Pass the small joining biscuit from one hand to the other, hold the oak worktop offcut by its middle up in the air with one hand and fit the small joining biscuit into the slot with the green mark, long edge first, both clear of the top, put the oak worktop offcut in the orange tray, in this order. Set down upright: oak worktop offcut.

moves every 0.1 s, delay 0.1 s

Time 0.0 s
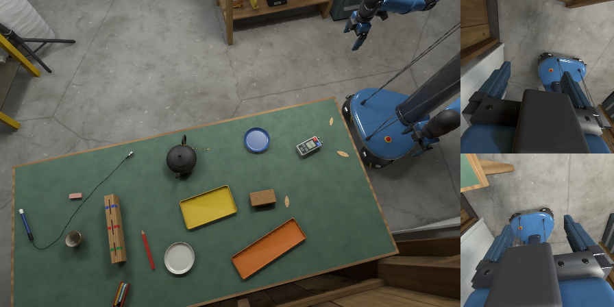C571 R635771486500600500476500597094e706737513 L688787363500600500476500597094e752745408

hold
B500499501
B501496504
B503491509
B504486514
B505482518
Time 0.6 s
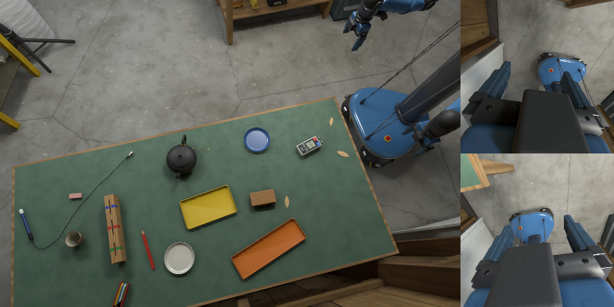C571 R634771485500600500474500597094e705737514 L689787363500600500474500597094e752745410

L499499502 B507478522
B509474526
B510470530
B511466534
B512462538
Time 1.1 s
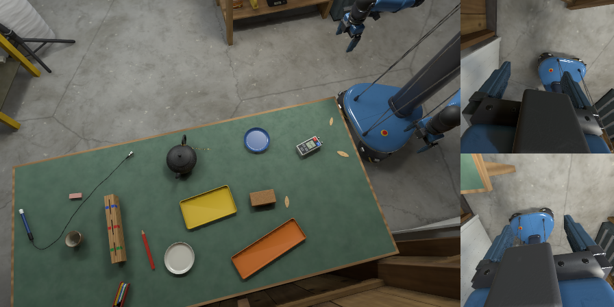C571 R626771483500600500465500594094e695737518 L693787368500600500465500594094e751745419

B513458542
B515455546
B516452549
B517449551
B518446554
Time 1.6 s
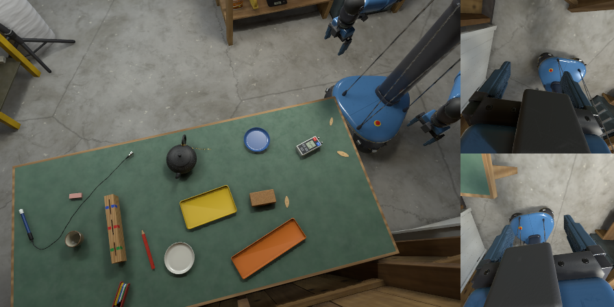C571 R613771478500600500449500586094e676737524 L700787376500600500449500586094e748745435

B520444558
B521441560
B521439562
B522437564
B523436566
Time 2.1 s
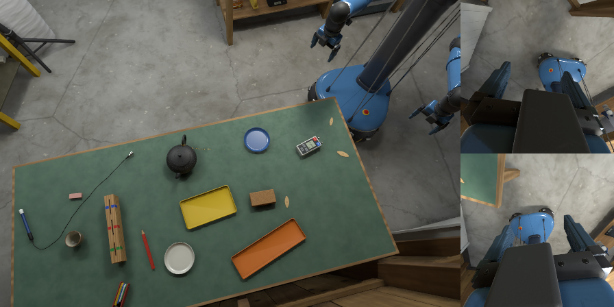C571 R598771467500600500431500572094e649737526 L706787388500600500431500572094e739745457

B524434567
B524433568
B524432569
B524432570
B525431571
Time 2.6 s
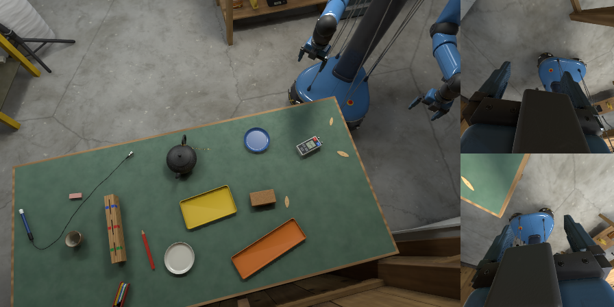C571 R584771451500600500414500551094e618737521 L709787403500600500414500551094e724745478

B525432570
B524432570
B524433569
B524433568
B523434567
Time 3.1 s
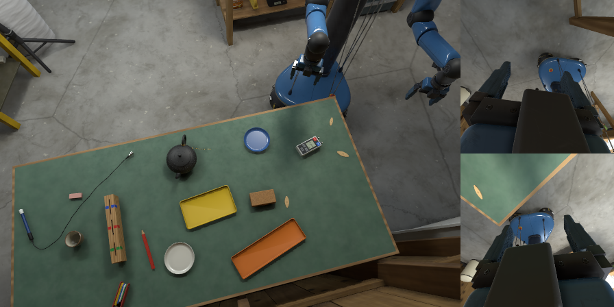C571 R575771431500600500403500526094e589737508 L708787418500600500403500526094e702745494

B523435566
B522437564
B521438563
B520441561
B520443558
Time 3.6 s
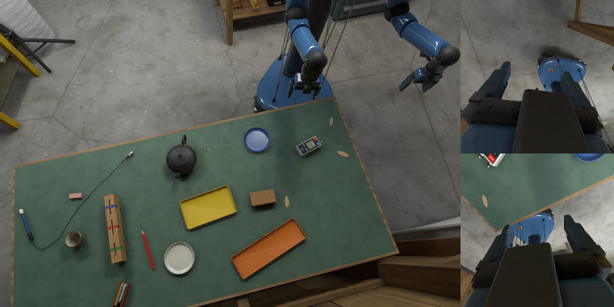C571 R572771411500600500400500501094e565737488 L704787432500600500400500501094e678745504

B519446555
B518448553
B516451550
B515454546
B514458542
